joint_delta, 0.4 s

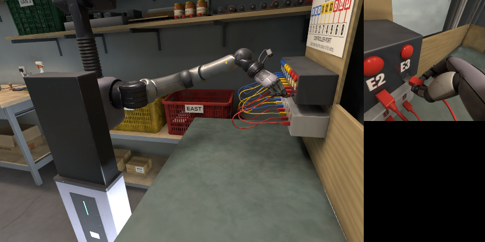R joints 89 24 -110 91 82 -57 61, 169 -707 296, 16 -61 -78, -95 -32 5, 3, tips 16 28 104, 13 51 105, 6 38 53, -8 37 47. Torso joints 740. Base. Camera -621 -619 521, 86 33 -39, 33 -94 -7

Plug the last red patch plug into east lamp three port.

R490511494473473481554497t499510497i502489496r500500500
